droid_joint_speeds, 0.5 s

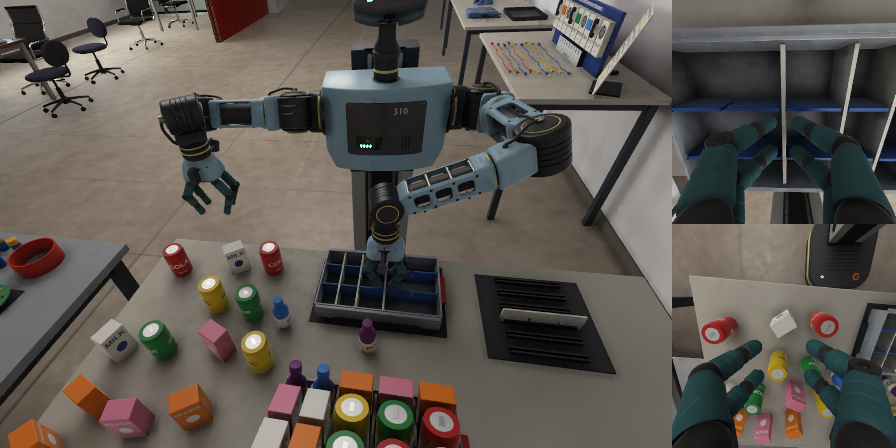R joints 110 96 -87 124 101 -110 -61, 331 -399 230, 0 0 -100, 0 100 0, 45, tips 19 -30 131, 19 31 131, -19 31 131, -19 -31 131. L joints 100 15 -110 103 -84 73 -11, 395 1 61, 0 3 -100, -11 -99 -3, 14, tips 18 15 131, 19 -16 131, -19 -15 131, -19 15 131. Torso joints 673. Base. Camera 937 -33 703, -75 -11 -66, -9 99 -6

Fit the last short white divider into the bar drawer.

[0.00, 0.00, 0.00, 0.00, 0.00, 0.00, 0.00, 0.60, 0.000, 0.000, 0.000, 0.000, 0.000, 0.000, 0.000, 0.000, 0.000, 0.000, 0.000, 0.000, 0.10, 0.76, -0.01, 0.29, -0.04, 0.11, -1.44, 0.88, 0.000, 0.000, 0.000, 0.000, 0.000, 0.000, 0.000, 0.000, 0.000, 0.000, 0.000, 0.000, 0.000, 0.000, 0.000, 0.000]
